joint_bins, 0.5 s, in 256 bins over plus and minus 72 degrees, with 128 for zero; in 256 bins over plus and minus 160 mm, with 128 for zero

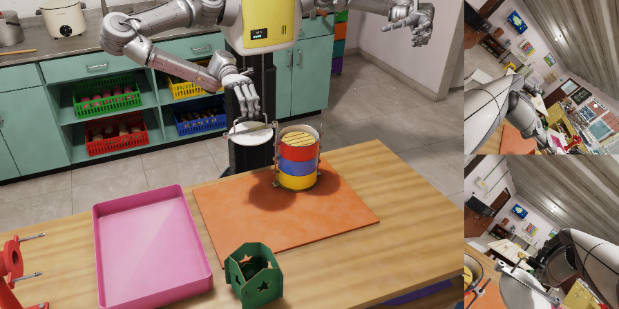R joints 67 79 -99 136 -23 -73 117, 604 -255 294, 69 0 -73, 73 1 69, 15, tips 16 36 133, 26 66 135, 7 67 135, -11 65 131. L joints 10 73 -4 133 76 -15 91, 566 247 449, 13 -99 -4, -99 -13 -6, 104, tips 9 10 133, 25 -112 135, 7 -113 135, -11 -113 131. Torso joints 766. Base. Camera 1574 -606 888, -78 23 -58, 32 95 -5

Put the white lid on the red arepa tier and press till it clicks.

136 93 129 127 141 98 120 1 128 126 129 128 129 128 128 129 128 128 129 129 128 128 128 128 128 128 128 255 128 128 128 128 128 128 128 128 128 128 128 128 128 128 128 128
